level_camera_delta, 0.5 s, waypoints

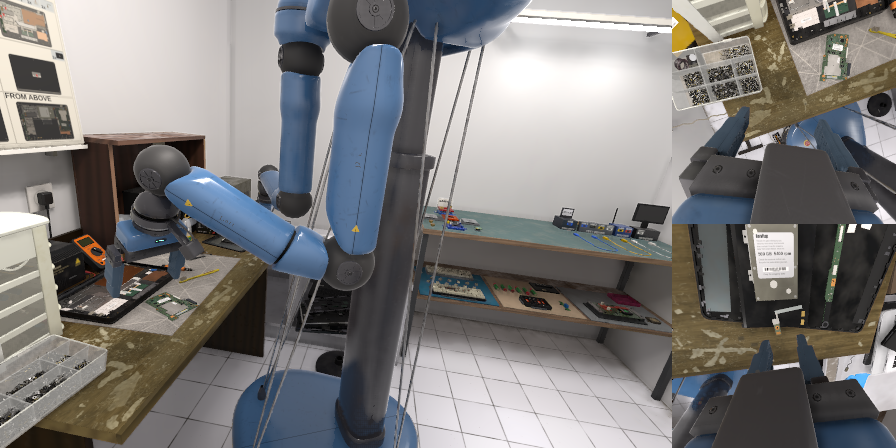R -236 434 1246, -6 99 12, 2 -12 99, 36. L -315 305 553, -29 93 21, 60 0 80, 94. Base. Camera 491, 3 29 96, 100 -10 0

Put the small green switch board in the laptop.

R485539497486500493488 L500500500 B500500500
